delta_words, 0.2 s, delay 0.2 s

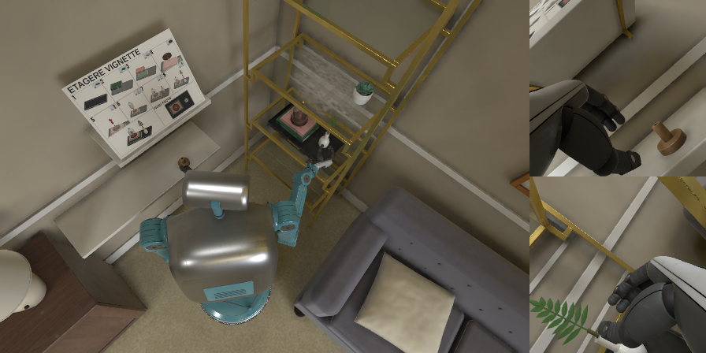R 384 1279 809, 15 -3 99, 98 16 -14, 24, tips 15 28 124, 21 66 125, 4 67 125. L -301 1284 643, -47 66 58, 42 75 -51, 42, tips 15 -18 125, 21 -75 126, 4 -76 125. Base. Camera 2169, 5 89 44, 100 -5 0

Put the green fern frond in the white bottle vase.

done
